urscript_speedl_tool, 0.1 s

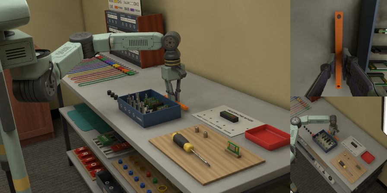R 78 544 1439, 0 100 0, -89 0 -45, 13. Base. Camera 576, -3 34 94, 100 8 0

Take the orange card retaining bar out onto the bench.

speedl(in_tool([0.001, -0.001, 0.033, 0.00, 0.00, 0.00]), a=5)
rq_move(241)
set_base([0.000, 0.000, 0.00])
